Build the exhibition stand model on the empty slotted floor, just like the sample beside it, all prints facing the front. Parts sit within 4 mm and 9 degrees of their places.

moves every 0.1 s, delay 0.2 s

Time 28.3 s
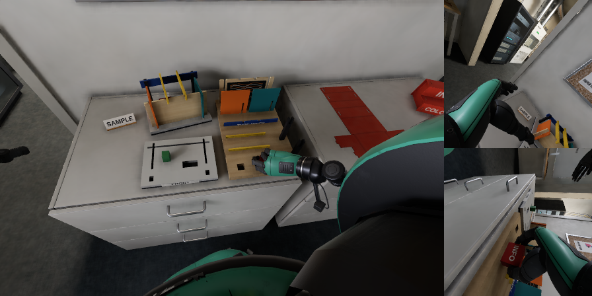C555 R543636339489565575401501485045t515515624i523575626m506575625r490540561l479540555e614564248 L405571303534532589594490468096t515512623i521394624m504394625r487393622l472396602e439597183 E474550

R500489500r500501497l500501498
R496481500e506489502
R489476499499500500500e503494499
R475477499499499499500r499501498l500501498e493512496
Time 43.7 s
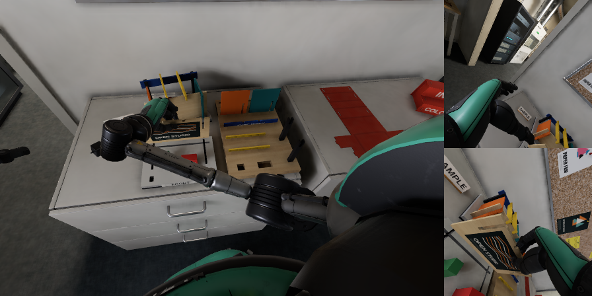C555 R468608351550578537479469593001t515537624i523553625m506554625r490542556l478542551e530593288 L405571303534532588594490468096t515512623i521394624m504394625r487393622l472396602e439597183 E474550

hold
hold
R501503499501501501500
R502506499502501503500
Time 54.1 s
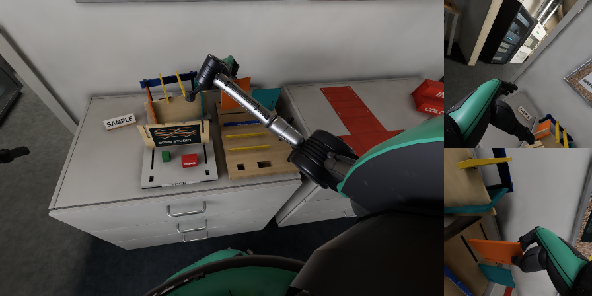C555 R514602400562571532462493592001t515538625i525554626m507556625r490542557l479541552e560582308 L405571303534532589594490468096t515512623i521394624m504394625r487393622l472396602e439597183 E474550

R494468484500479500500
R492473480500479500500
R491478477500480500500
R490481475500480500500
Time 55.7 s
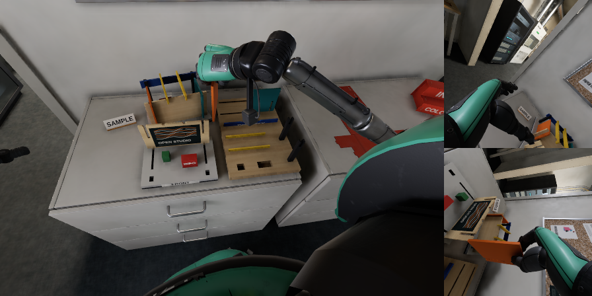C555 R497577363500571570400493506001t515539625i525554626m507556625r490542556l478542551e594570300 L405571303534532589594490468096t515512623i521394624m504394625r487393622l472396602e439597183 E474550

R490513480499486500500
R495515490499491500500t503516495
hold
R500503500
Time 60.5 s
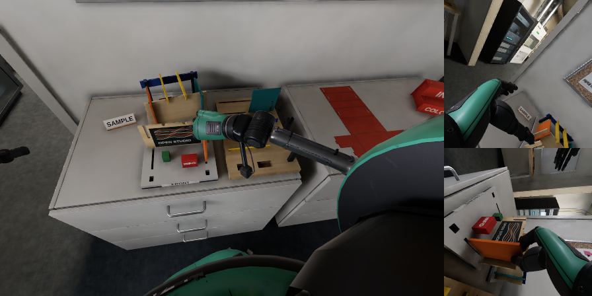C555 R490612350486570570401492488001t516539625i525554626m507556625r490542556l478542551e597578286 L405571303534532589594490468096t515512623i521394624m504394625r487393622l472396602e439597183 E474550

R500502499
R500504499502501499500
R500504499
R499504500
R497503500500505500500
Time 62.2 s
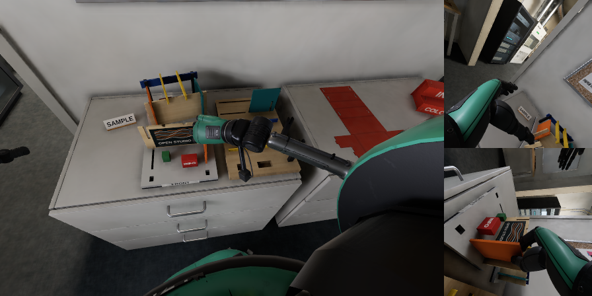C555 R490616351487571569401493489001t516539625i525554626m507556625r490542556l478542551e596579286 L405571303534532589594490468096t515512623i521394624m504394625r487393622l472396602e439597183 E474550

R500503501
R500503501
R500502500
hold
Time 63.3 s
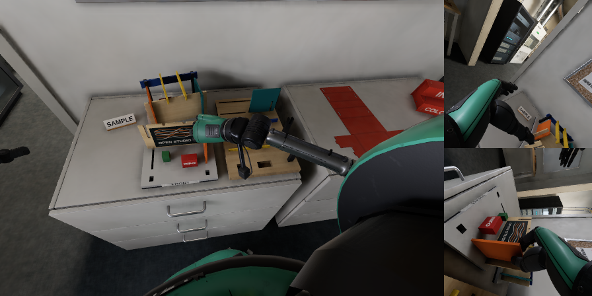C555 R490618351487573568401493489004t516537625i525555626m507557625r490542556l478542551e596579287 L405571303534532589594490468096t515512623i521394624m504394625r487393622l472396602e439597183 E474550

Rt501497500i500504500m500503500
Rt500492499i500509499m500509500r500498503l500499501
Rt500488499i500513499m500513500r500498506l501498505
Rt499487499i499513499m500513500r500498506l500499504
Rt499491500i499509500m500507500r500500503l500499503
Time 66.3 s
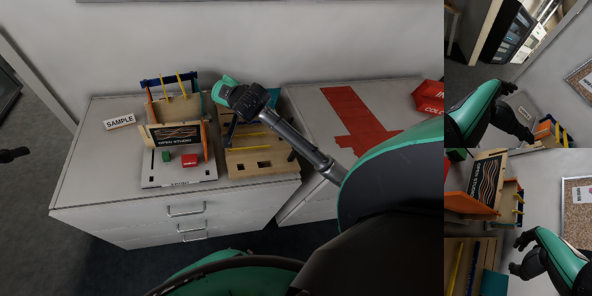C555 R513601374540569560419496558032t515523624i524571626m506570625r490540566l479539560e580590285 L405571303534532589594490468096t515512623i521394624m504394625r487393622l472396602e439597183 E474550

R520502528501519499500
R520502528501520499500
R521502529502520499500
R521502530502519498500
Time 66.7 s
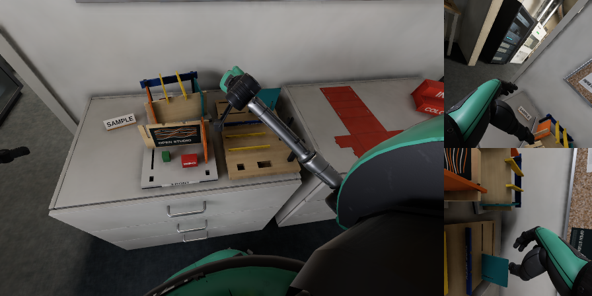C555 R521602385556567548437496578032t515523624i524571626m506570625r490540566l479539560e571592290 L405571303534532589594490468096t515512623i521394624m504394625r487393622l472396602e439597183 E474550

R523503531502519498500
R524504533501519499500
R526506534501519499500
R524509529501517499500
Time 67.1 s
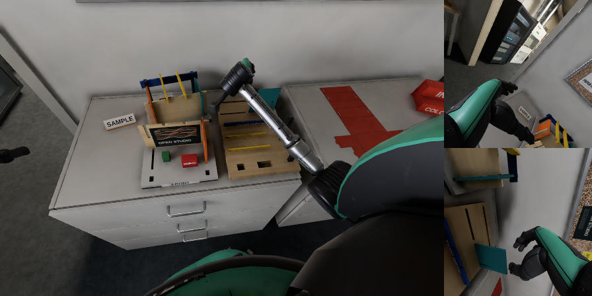C555 R530604397568565533460496591032t515523624i524571626m506570625r490540566l479539560e562590297 L405571303534532589594490468096t515512623i521394624m504394625r487393622l472396602e439597183 E474550

R519515518501512499500
R512514508501507499500
R506508502
hold
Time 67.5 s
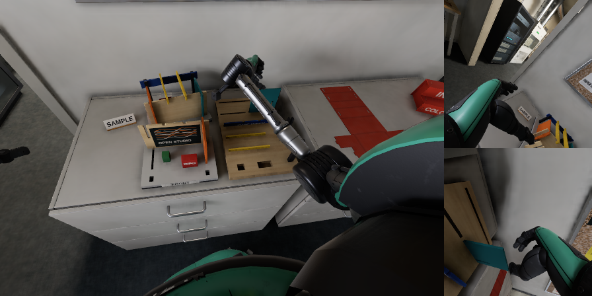C555 R538609405574564520477496597032t515523624i524571626m506570625r490540566l479539560e557587302 L405571303534532589594490468096t515512623i521394624m504394625r487393622l472396602e439597183 E474550

hold
R504506500t500505500i500494500m500495500
R509513501501500501500
R512517501t500505500i500493500m500495500
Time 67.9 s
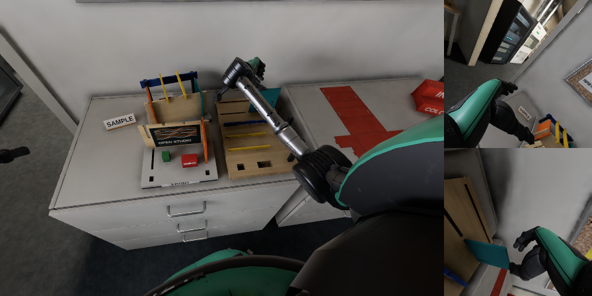C555 R539609405574564520477495597031t515524624i524570626m506570625r490540566l479539560e557587302 L405571303534532589594490468096t515512623i521394624m504394625r487393622l472396602e439597183 E474550

R511517500t500504500i500493500m500495500
R509516500t500504500i500494500m500495500
R507514501t500504500i500493500m500495500
R504509501t500504500i500493500m500495500
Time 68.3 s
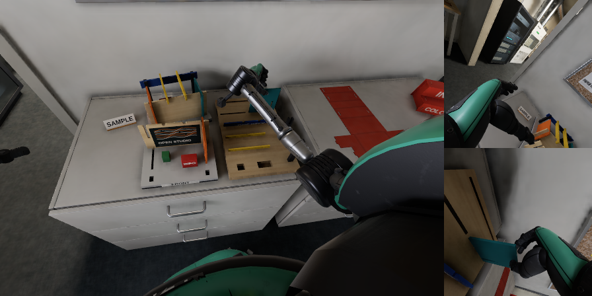C555 R543616405574564521478494597017t515530624i524560626m506563625r490540566l479539560e559588300 L405571303534532589594490468096t515512623i521394624m504394625r487393622l472396602e439597183 E474550

Rt500504500i500493499m500495500
Rt500504500i500494499m500495500
Rt500504500m500495500
Rt499500500i500499500m500495500
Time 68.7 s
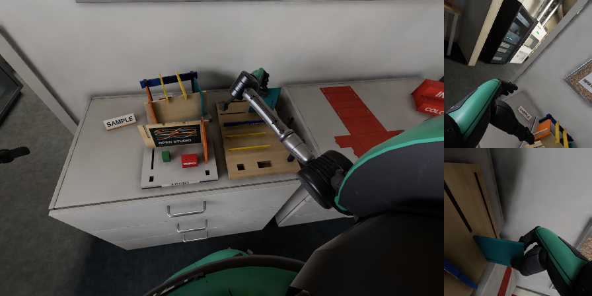C555 R544619405574564521478494597006t515534625i524553626m506557626r490540566l479539560e559588300 L405571303534532589594490468096t515512623i521394624m504394625r487393622l472396602e439597183 E474550

Rt500503499i499498499m500499499
Rt500509497i498495498m500498498r500500498l500500498
Rt501515495i498493497m500496497r500500497
Rt501515495i498492497l501500497
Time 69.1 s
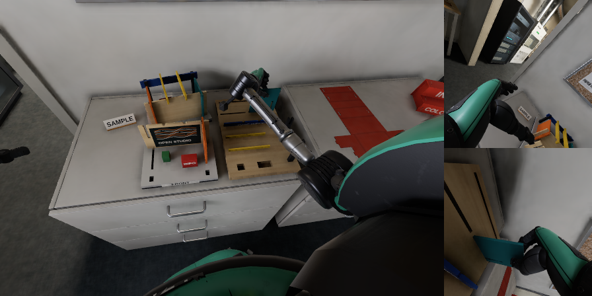C555 R544619405574564521478494597003t515535624i524553626m506554625r490540566l479539560e559588300 L405571303534532589594490468096t515512623i521394624m504394625r487393622l472396602e439597183 E474550

Rm499495497r500500497
Rr500500497l501501497
Rr500500497
Rm500495498r500500497l500500498
R500495500r500500497l500500498
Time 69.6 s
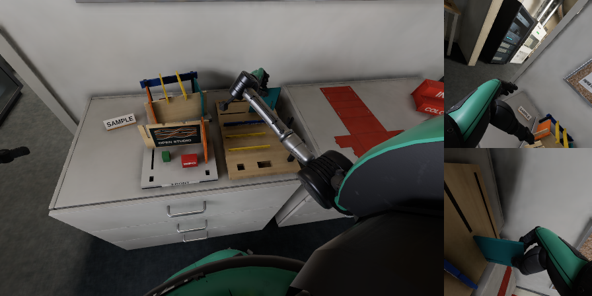C555 R544619405574564521478494597001t515536624i524552626m506553624r490540561l479540556e559588300 L405571303534532589594490468096t515512623i521394624m504394625r487393622l472396602e439597183 E474550

R500488500
R500478499500498500500r500501498l500501498
R500470498500495500500
R496460496500491500500
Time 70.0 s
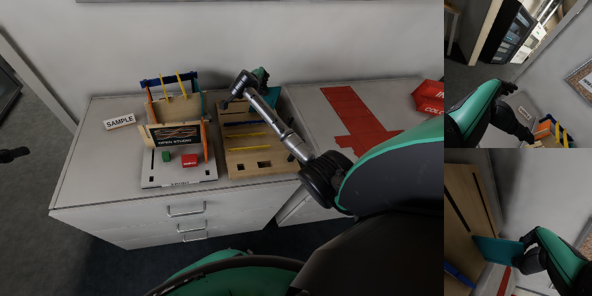C555 R544616405574564521477494597001t515536624i524552626m506553625r490540558l479540553e560588300 L405571303534532589594490468096t515512623i521394624m504394625r487393622l472396602e439597183 E474550

R491451492500487500500i498492497r499501499l500501499
R482450486500484500500e518496499
R472455479500482500500
R463464474500481500500r500501499l500500499
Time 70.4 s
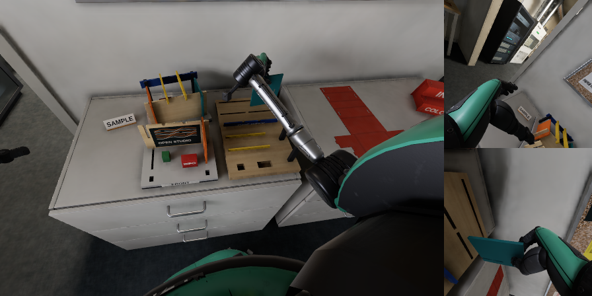C555 R542599404570564531464494593001t515536624i523552626m506553625r490541557l478541552e566587300 L405571303534532589594490468096t515512623i521394624m504394625r487393622l472396602e439597183 E474550

R458472471500481500500
R456479470500480499500
R454484470500480500500
R455488469499480500500
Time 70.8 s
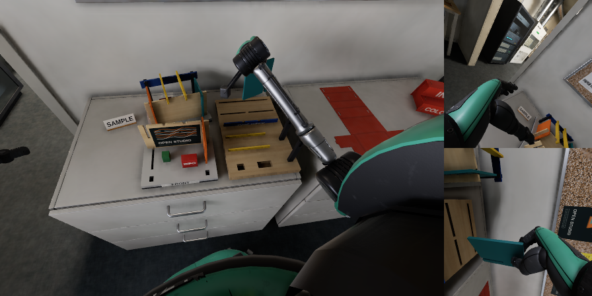C555 R527586394559564548441493581001t515536624i523552626m506553625r490542556l478542551e569588298 L405571303534532589594490468096t515512623i521394624m504394625r487393622l472396602e439597183 E474550

R455491470499479500500
R456492470500479500500
R456494471500479500500
R456495471500480501500
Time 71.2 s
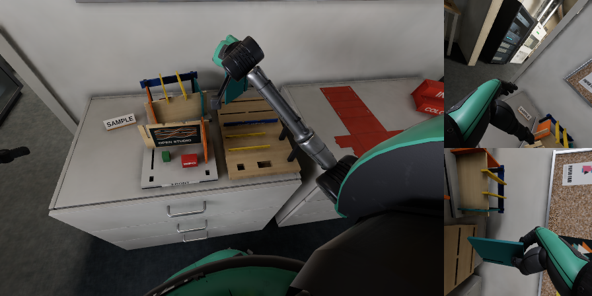C555 R509581382544564563421494561001t515536624i523552626m506553625r490542556l478542551e569588297 L405571303534532589594490468096t515512623i521394624m504394625r487393622l472396602e439597183 E474550

R456496471499480501500
R456496470499479501500
R456497470500479500500
R455498470500480500500
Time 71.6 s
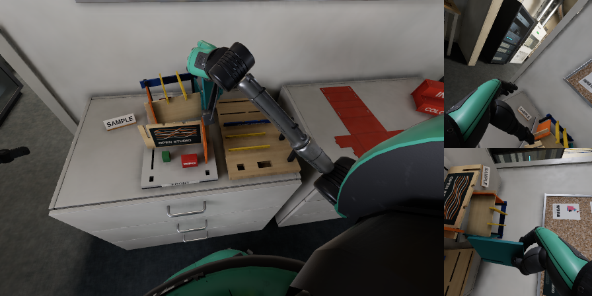C555 R491579371524564573407494537001t515536624i523552626m506553625r490542556l478542551e567589297 L405571303534532589594490468096t515512623i521394624m504394625r487393622l472396602e439597183 E474550

R453498470500480500500
R452498470500480501500
R452499470500480501500
R453501470499481500500
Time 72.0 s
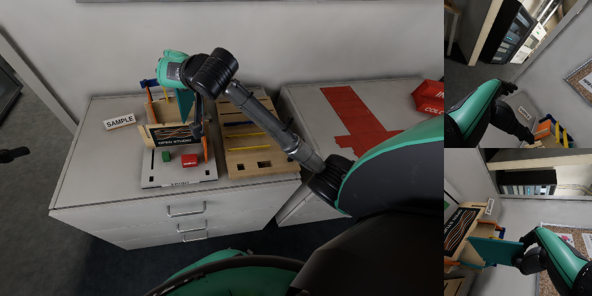C555 R471578359503564577401494509001t515536624i523552626m506553625r490542556l478542551e562589299 L405571303534532589594490468096t515512623i521394624m504394625r487393622l472396602e439597183 E474550

R453502470499483500500
R460507475500486500500
R473514483500489501500
R487514492
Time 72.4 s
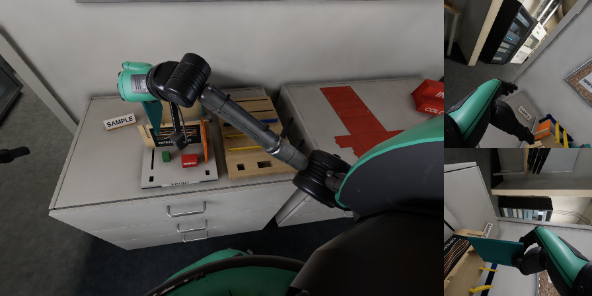C555 R452578346484564575401494485001t515536624i523552626m506553625r490542556l478542551e553588301 L405571303534532589594490468096t515512623i521394624m504394625r487393622l472396602e439597183 E474550

R497509497
R500502499500499500500
R501500500500499500500
hold
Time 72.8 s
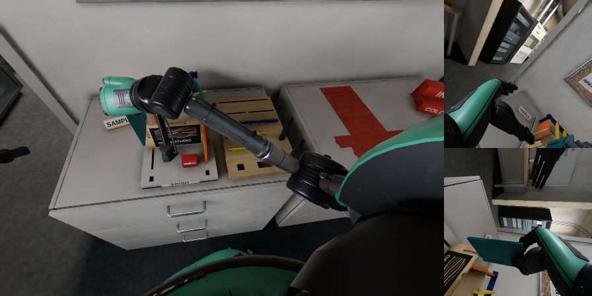C555 R447583343479564574403493478001t515536624i523552626m506553625r490542556l478542551e553589300 L405571303534532589594490468096t515512623i521394624m504394625r487393622l472396602e439597183 E474550

R500500501
R497503502498502502500
R495508503497503503500
R495515503497503503500t503513496m499496499r500501500
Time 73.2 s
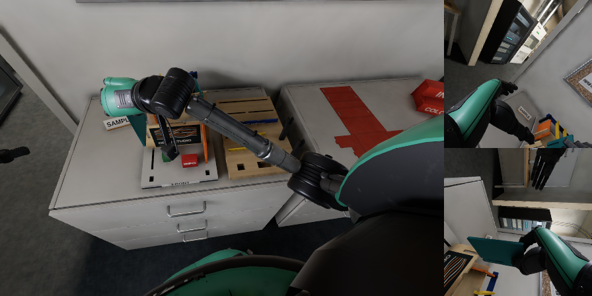C555 R447583343478564573403493477001t515536624i523552626m506553625r490542556l478542551e553589300 L405571303534532589594490468096t515512623i521394624m504394625r487393622l472396602e439597183 E474550

R498521501
R500523500
R501524500
R500523500
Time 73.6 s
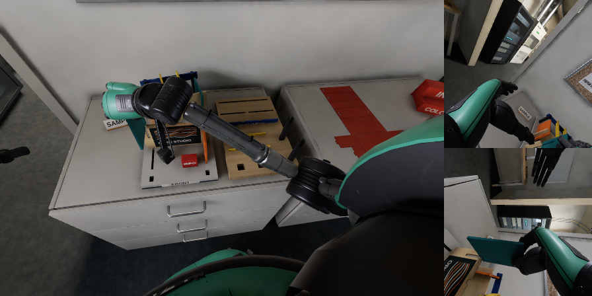C555 R445589344478566572403489480001t515536624i523552626m506554625r490543556l478542551e554591297 L405571303534532589594490468096t515512623i521394624m504394625r487393622l472396602e439597183 E474550

R500520500
R500512500
hold
hold
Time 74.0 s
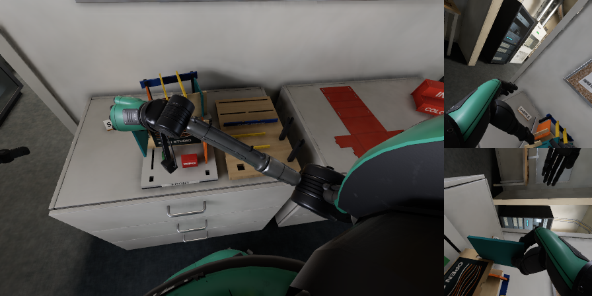C555 R445598344478566572403489480001t515536624i523552626m505553625r490543556l478542551e556593294 L405571303534532589594490468096t515512623i521394624m504394625r487393622l472396602e439597183 E474550

hold
R501501499501500500500
R501503499502499500500
R501506498503499500500
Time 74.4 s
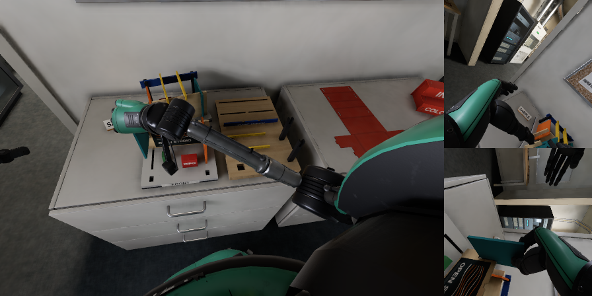C555 R445599344478566572403489480001t515536624i523552626m505553625r490543556l478542551e556593294 L405571303534532589594490468096t515512623i521394624m504394625r487393622l472396602e439597183 E474550

R501506499
R501506499
R500505500
R500506500
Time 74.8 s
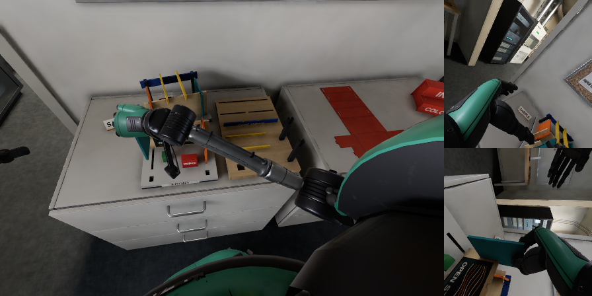C555 R445601343478564574403490479001t515536624i523552626m505553625r490543556l478542551e557593293 L405571303534532589594490468096t515512623i521394624m504394625r487393622l472396602e439597183 E474550

R500506500
R500506500
R500506500
R500506500
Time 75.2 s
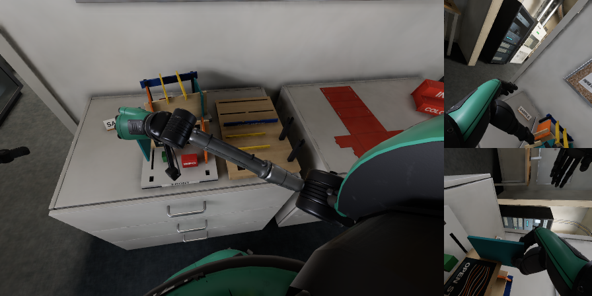C555 R445604344478564574403490479001t515536624i523552626m505553625r490543556l478542551e558593292 L405571303534532589594490468096t515512623i521394624m504394625r487393622l472396602e439597183 E474550

R500506499t501513496i498491497m500496498
R500506500
R500505500
R500505500
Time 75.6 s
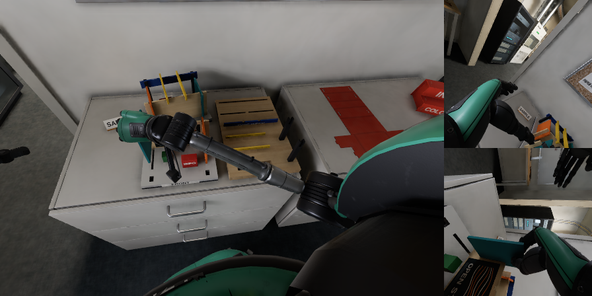C555 R445606343478564574403490479001t515536624i523552626m506553625r490543556l478542551e558594291 L405571303534532589594490468096t515512623i521394624m504394625r487393622l472396602e439597183 E474550

R500506499
R501506499
R501506500
R500506500
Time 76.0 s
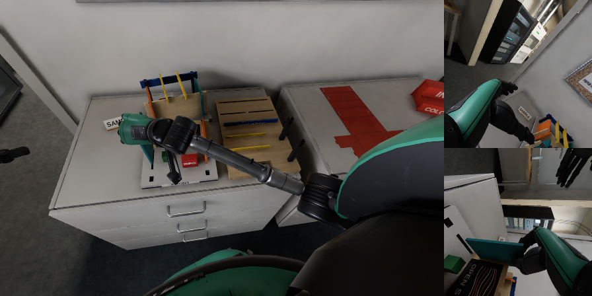C555 R445608343478564574403490479001t515536624i523551626m506553625r490543556l478542551e558594291 L405571303534532589594490468096t515512623i521394624m504394625r487393622l472396602e439597183 E474550

R500506500
R500506499502500500500
R501506498503500500500
R500506497503500501500
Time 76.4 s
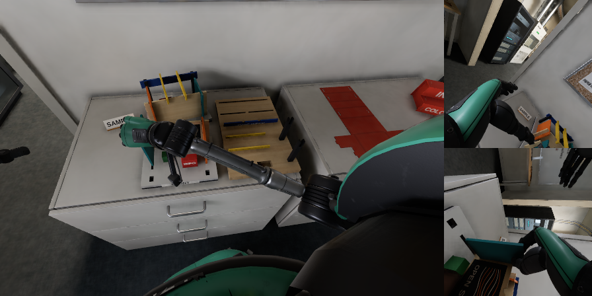C555 R445611343478563574403490479001t514536624i523551626m506554625r490543556l478542551e559595290 L405571303534532589594490468096t515512623i521394624m504394625r487393622l472396602e439597183 E474550

hold
hold
R500500500
hold
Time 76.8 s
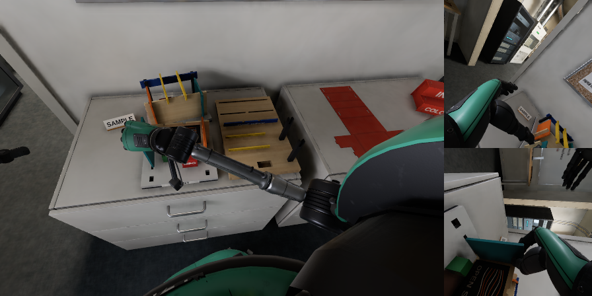C555 R445613343477561576403490479001t514536624i523551626m506554625r490543556l478542551e559595288 L405571303534532589594490468096t515512623i521394624m504394625r487393622l472396602e439597183 E474550

hold
R500500500501501500500
R500502499502502502500
R500504498502503503500
R500505499501502503500
R499504499501503501500
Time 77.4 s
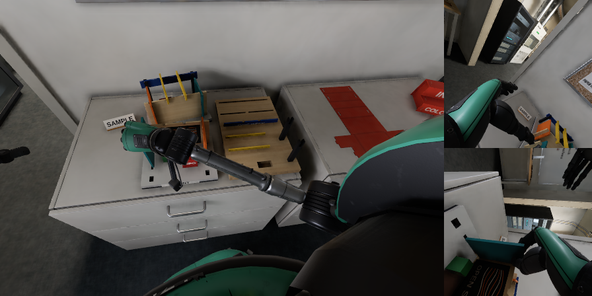C555 R445613343477560577403489480001t514536624i523551626m506554625r490543556l478542551e559596287 L405571303534532589594490468096t515512623i521394624m504394625r487393622l472396602e439597183 E474550

R497504500500505500500t503514495m500495497
R497502499500505500500
R501501500500498500500
R506500501500490500500
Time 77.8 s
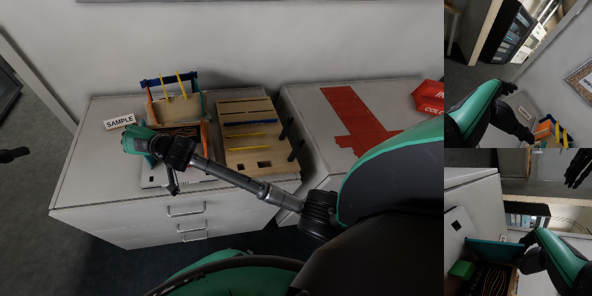C555 R445615342480559579402487485001t514536624i523551626m506554625r490543556l478542551e556598281 L405571303534532589594490468096t515512623i521394624m504394625r487393622l472396602e439597183 E474550

R506500502500491500500
R501501500500499500500
R498503498500505500500e490507485
R498503498499504500500e491506487
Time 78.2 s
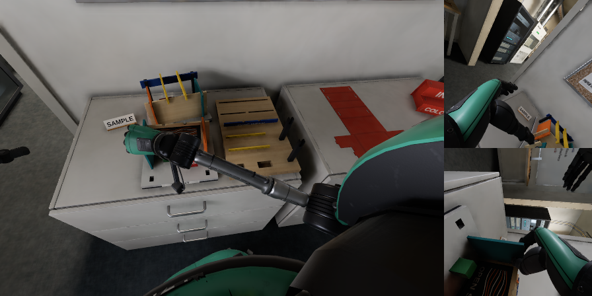C555 R446615343474559577404487477001t515537624i524552626m506554625r490543556l478542551e561596286 L405571303534532589594490468096t515512623i521394624m504394625r487393622l472396602e439597183 E474550

R499502499498502500500
R500502502497500499500
R500502504497500499500
R500502505497500500500
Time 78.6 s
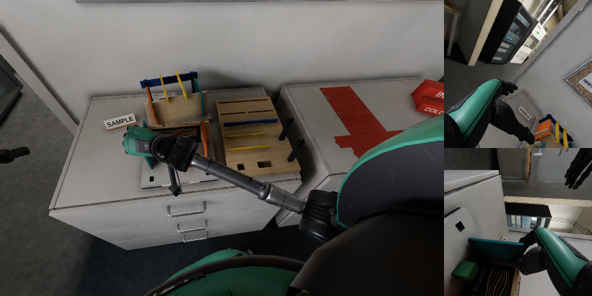C555 R445616342478560577402487482001t515536624i524552626m506554625r490543556l478542551e558597283 L405571303534532589594490468096t515512623i521394624m504394625r487393622l472396602e439597184 E474550

R500503503
R500503501
R500503500
hold
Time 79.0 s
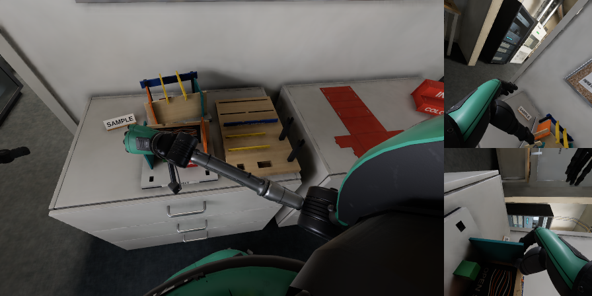C555 R445618343478563575402487483001t515536624i524552626m506554625r490543556l478542551e558597284 L405571303534532589594490468096t515512623i521394624m504394625r487393622l472396602e439597183 E474550

hold
hold
Rt502507498i499495498m500498499
R500501500t501500500i500499500m500499500
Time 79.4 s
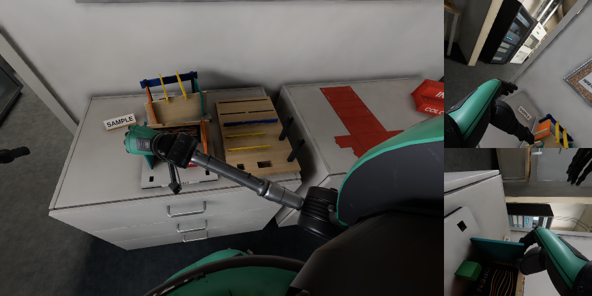C555 R445618343478563575402487483001t515536624i524552626m506554625r490543556l478542551e558597284 L405571303534532589594490468096t515512623i521394624m504394625r487393622l472396602e439597183 E474550

Rt500499500i500501500m500501500
Rt500499500i500502500m500502500
Rt500498500i500503500m500503500
Rt500498500i501507501m500503500
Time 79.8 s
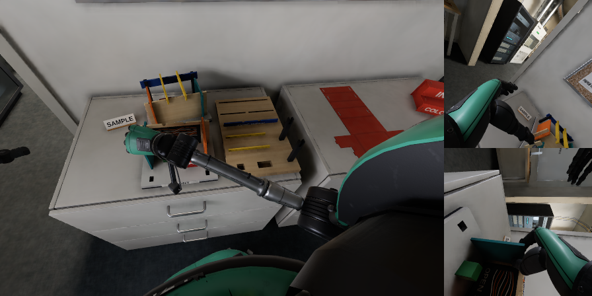C555 R445618343478563575402487483004t514534624i524552626m506555625r490543556l478542551e558597284 L405571303534532589594490468096t515512623i521394624m504394625r487393622l472396602e439597183 E474550

Rt501492500i501516499m500509500r500498503l500499503
Rt501487500i501522498m500513500r500497504
Ri500518497m500514500r500498507l501498506
Rt500494500i500509499
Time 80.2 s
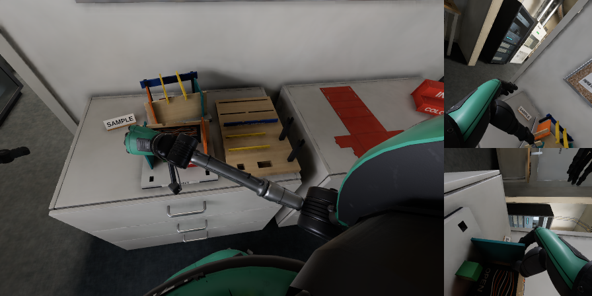C555 R445618343478563575402487483022t515527625i524564626m506564625r490541559l478541553e558597284 L405571303534532589594490468096t515512623i521394624m504394625r487393622l472396602e439597183 E474550

Rr500500504l500500503
Rr500500502l500500502
Rt500499500m500501500r500500502l500500502
R500498499r500500502
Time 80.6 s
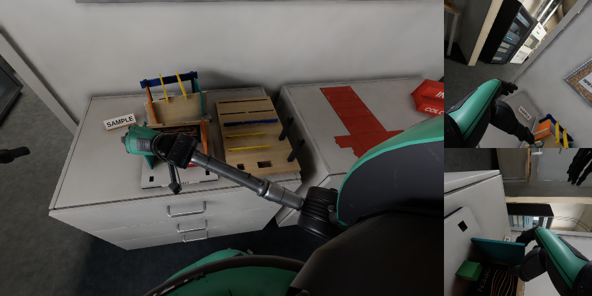C555 R445618343478563575402487483037t515521624i524573625m506573625r490540564l478540558e558597284 L405571303534532589594490468096t515512623i521394624m504394625r487393622l472396602e439597183 E474550

R500495497
R500490495
R500484492
R502475489500503499500
R506468486500507498500
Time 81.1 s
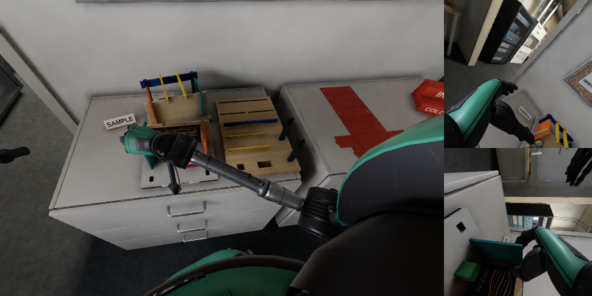C555 R445616342478563575402487483038t515520624i524573625m506573625r490540566l478539559e558597284 L405571303534532589594490468096t515512623i521394624m504394625r487393622l472396602e439597183 E474550

R521470488501512498500i500501500
R538478493501516497500
R549488498501519497500
R551494501501520496500
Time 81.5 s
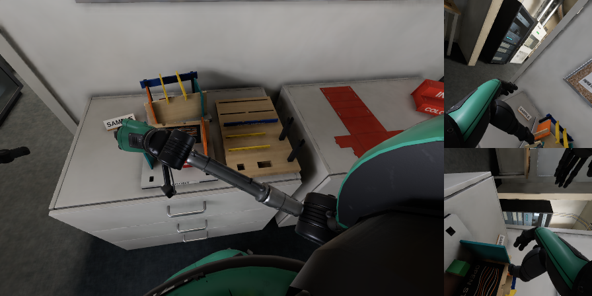C555 R451605338488563577401489494038t515520624i524573625m506573625r490540566l478539559e558599277 L405571303534532589594490468096t515512623i521394624m504394625r487393622l472396602e439597183 E474550

R549499502501521496500
R547500502501521496500
R545501502502520496500
R544501503502520496500
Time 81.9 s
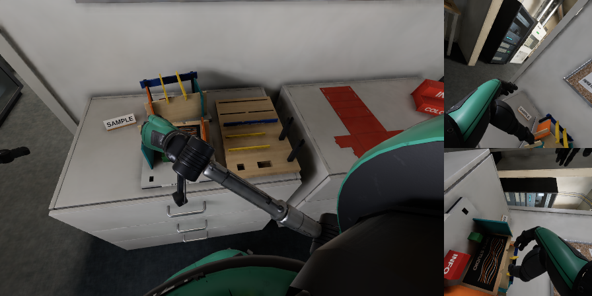C555 R472602338512562578402493521039t515520624i524574625m506573625r490540566l478539559e564600267 L405571303534532589594490468096t515512623i521394624m504394625r487393622l472396602e439597183 E474550

R544502503502521496500
R543503503501521496500
R542503504501520496500
R542503504501520496500
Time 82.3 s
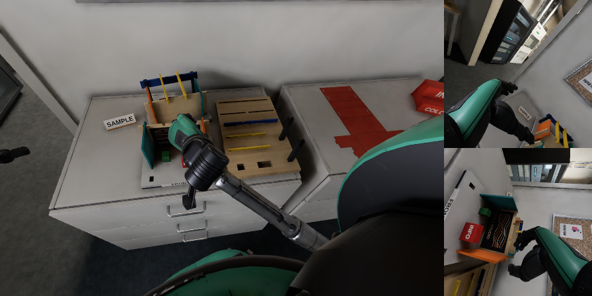C555 R490603339535559572411496546039t515520624i524574625m506573625r490540566l478539559e567600259 L405571303534532589594490468096t515512623i521394624m504394625r487393622l472396602e439597183 E474550

R543504504501520496500
R543504504501520496500
R544504505502521496500
R544504505502521496500
